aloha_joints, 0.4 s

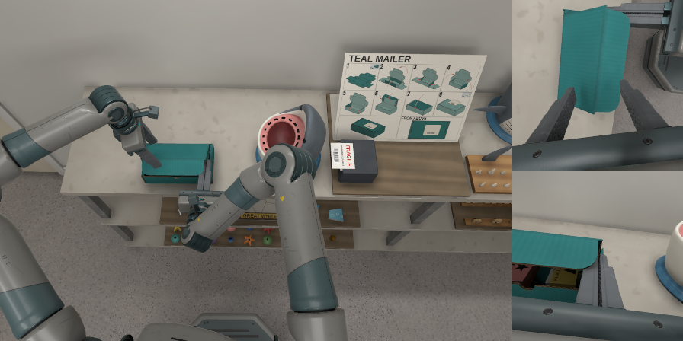R joints 101 -4 -131 117 23 -101 141, 647 46 85, 96 -1 -27, -2 -100 -3, 2. L joints 112 39 -107 95 112 -76 -23, 644 188 174, 3 -19 -98, -97 -25 2, 71. Torso joints 611. Base. Camera 96 -105 1230, 42 0 -91, 0 -100 0
[1.949, 0.676, -1.871, 1.650, 1.950, -1.324, -0.408, 0.55, 1.761, -0.073, -2.281, 2.035, 0.403, -1.762, 2.461, 0.01, 0.611, 0.000, 0.000, 0.000]

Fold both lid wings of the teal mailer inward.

[1.859, 0.421, -1.903, 1.368, 2.032, -1.548, -0.700, 0.55, 1.761, -0.071, -2.276, 2.034, 0.410, -1.754, 2.457, 0.00, 0.610, 0.000, 0.000, 0.000]
